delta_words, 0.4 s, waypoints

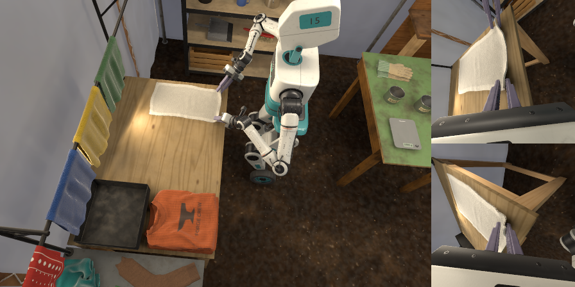R 107 1476 1132, -57 70 -43, 79 61 -5, 16. L 92 1476 920, -51 69 51, 78 62 -6, 16. Base. Camera 2304, 5 89 45, 100 -6 0

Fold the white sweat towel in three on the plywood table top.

R right 11 up 6 near 1 tipaway 1 tipright 5 open 11 L right 13 up 6 near 1 tipnear 1 ccw 1 tipright 5 open 11 B500500500
